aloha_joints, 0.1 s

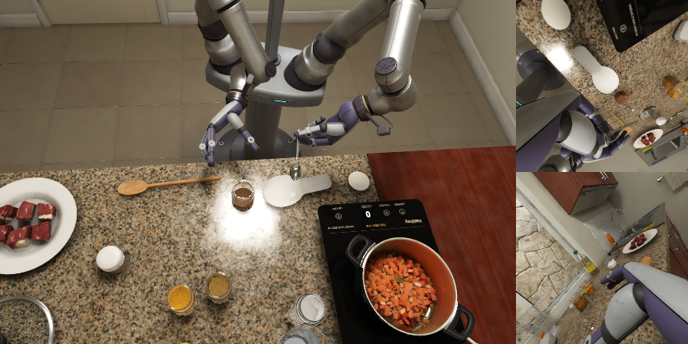R joints -40 36 118 54 -65 41, 562 -4 134, 81 54 -23, 56 -83 0, 106, tips 16 -12 136, 28 115 137, 5 116 138, -17 110 135. L joints 0 14 89 34 62 99, 517 162 216, 39 -92 0, 5 2 100, 0, tips 17 -46 136, 23 -59 137, 6 -58 137, -11 -28 71. Camera 1029 120 945, -47 -5 -88, -21 98 6
[-0.005, 0.252, 1.545, 0.587, 1.089, 1.735, 0.00, 0.017, -0.046, 0.136, 0.023, -0.059, 0.137, 0.006, -0.058, 0.137, -0.011, -0.028, 0.071, -0.706, 0.631, 2.060, 0.943, -1.129, 0.708, 1.00, 0.016, -0.012, 0.136, 0.028, 0.115, 0.137, 0.005, 0.116, 0.138, -0.017, 0.110, 0.135]

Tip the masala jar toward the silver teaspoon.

[-0.005, 0.252, 1.545, 0.587, 1.089, 1.734, 0.00, 0.016, -0.058, 0.131, 0.022, -0.050, 0.134, 0.005, -0.054, 0.135, -0.011, -0.028, 0.071, -0.703, 0.650, 2.050, 0.937, -1.133, 0.717, 0.99, 0.016, -0.006, 0.138, 0.028, 0.114, 0.138, 0.005, 0.115, 0.138, -0.018, 0.112, 0.133]
